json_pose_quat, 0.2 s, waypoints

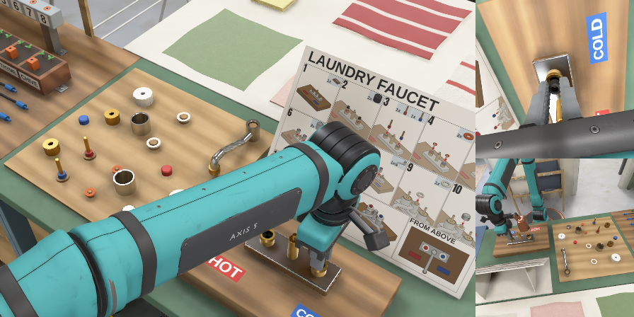R 528 -203 100, 0 0 -100, -99 13 0, 15. Camera 4 -327 873, 61 32 -72, 47 -88 0
{"arm": {"position": [0.528, -0.203, 0.100], "rotation": [0.001, 0.660, -0.751, -0.001], "gripper": 0.015}}

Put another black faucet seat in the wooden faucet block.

{"arm": {"position": [0.528, -0.203, 0.095], "rotation": [0.002, 0.657, -0.754, -0.001], "gripper": 0.007}}
